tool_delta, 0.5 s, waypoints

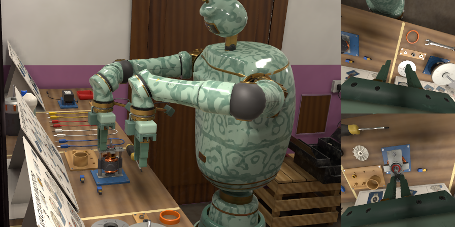R -183 565 1425, 0 100 0, 44 0 -90, 12. L -48 512 1207, 0 100 -1, 34 -1 -94, 41. Base. Camera 682, 2 30 96, 100 -7 0

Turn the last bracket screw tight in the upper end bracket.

R494500500499499433488 L500499500
